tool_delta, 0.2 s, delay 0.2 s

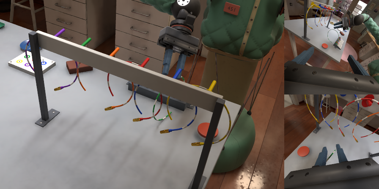R 125 521 761, -17 63 -76, -92 -38 -10, 30. L 525 473 678, -91 36 21, 15 -18 97, 110. Camera 1494, 5 62 78, 100 -8 0

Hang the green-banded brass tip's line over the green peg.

R454472452535510493500 L500500500
